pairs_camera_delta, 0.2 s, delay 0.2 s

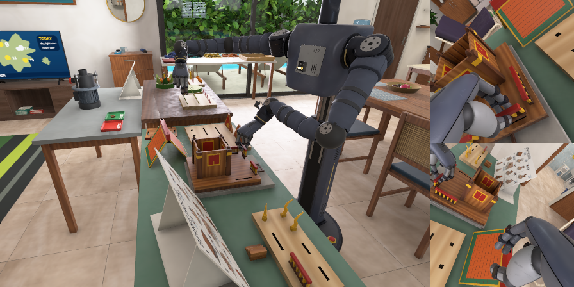R -153 -261 1268, -1 90 44, 8 44 -90, 23, tips 15 28 124, 24 65 125, 6 65 125, -10 40 66, -22 39 59. L 132 14 1162, -3 89 46, 96 -10 26, 4, tips 14 -37 125, 24 -56 126, 5 -57 125, -10 -43 56, -22 -42 50. Base. Camera 632, 1 -90 -44

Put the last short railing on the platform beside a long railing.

R: position x=+0 y=+0 z=+0 grip=-1 thumb thumb_x=+0 thumb_y=-1 thumb_z=+0 index index_x=+0 index_y=+0 index_z=+0 middle middle_x=+0 middle_y=+0 middle_z=+0 ring ring_x=+0 ring_y=+0 ring_z=+0 little little_x=+0 little_y=+0 little_z=+0 | L: position x=+0 y=+7 z=+3 rotation rx=+0.0 ry=+0.0 rz=+0.0 grip=-4 thumb thumb_x=+4 thumb_y=-23 thumb_z=-9 index index_x=-3 index_y=+13 index_z=-5 middle middle_x=+0 middle_y=+10 middle_z=-5 ring ring_x=+0 ring_y=+0 ring_z=+0 little little_x=+0 little_y=+0 little_z=+0 | base forward=+0 left=+0 turn_left=+0.0
